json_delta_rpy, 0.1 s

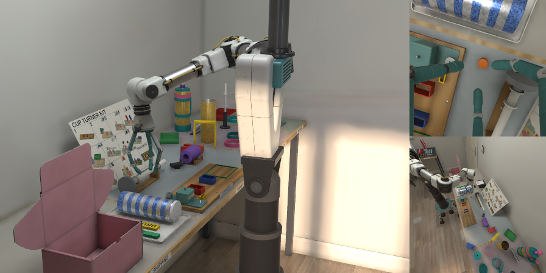R 487 -320 126, -11 4 -99, 94 -33 -12, 50, tips 0 -31 200, 28 15 199, -27 16 200. Base. Camera -334 1516 869, 30 -91 -30, -95 -32 0

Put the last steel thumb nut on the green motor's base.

{"arm": {"position": {"x": 21.1, "y": 4.9, "z": 7.8}, "rotation": {"roll": 0.6, "pitch": -1.3, "yaw": 6.8}}}
